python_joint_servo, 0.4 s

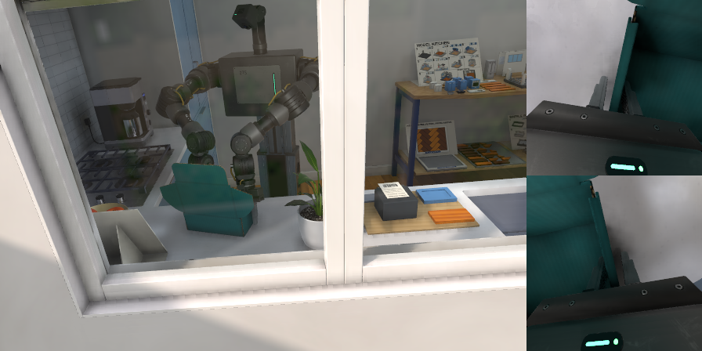R joints 89 4 -123 70 -60 -10 -20, 636 -138 24, 30 -16 -94, -5 -99 15, 25. L joints 88 -2 -123 62 -59 -7 -27, 648 93 24, 31 13 -94, -6 -99 -15, 25. Torso joints 862. Base. Camera 1764 536 779, -85 -29 -43, -28 96 -9
right.servo_j([1.550, 0.075, -2.149, 1.217, -1.053, -0.167, -0.350])
right.gripper.move(0.025)
left.servo_j([1.532, -0.028, -2.150, 1.087, -1.033, -0.117, -0.466])
left.gripper.move(0.025)
torso.move(0.862)
base.move(0.000, 0.000, 0.000)

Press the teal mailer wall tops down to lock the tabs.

right.servo_j([1.520, 0.057, -2.176, 1.194, -1.037, -0.212, -0.347])
right.gripper.move(0.035)
left.servo_j([1.498, -0.037, -2.177, 1.068, -1.002, -0.164, -0.466])
left.gripper.move(0.035)
torso.move(0.859)
